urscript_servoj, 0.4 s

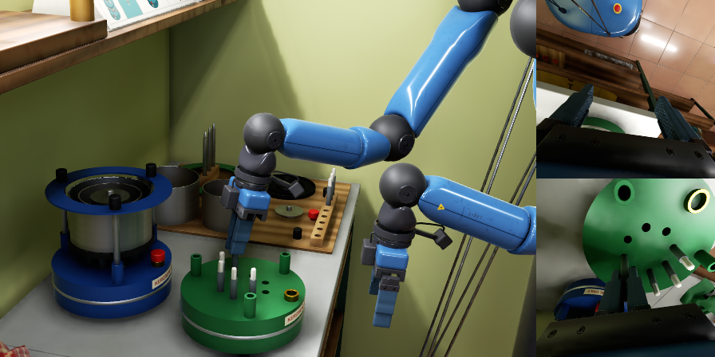R joints -38 32 74 -2 -94 11, 548 134 139, 19 9 -98, -45 89 0, 12. L joints 6 -25 135 0 -106 -6, 282 235 100, 6 0 -100, 0 100 0, 94. Torso joints 731. Base. Camera 429 1271 719, 5 -93 -36, -100 -8 5
servoj([-0.6572, 0.5575, 1.2883, -0.0435, -1.6413, 0.1848]) # right
rq_move(224) # right
servoj([0.1002, -0.4440, 2.3572, 0.0044, -1.8547, -0.1022]) # left
rq_move(0) # left
set_torso([0.731])
set_base([0.000, 0.000, 0.0000])

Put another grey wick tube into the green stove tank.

servoj([-0.6570, 0.5535, 1.2657, -0.0433, -1.6137, 0.1856]) # right
rq_move(255) # right
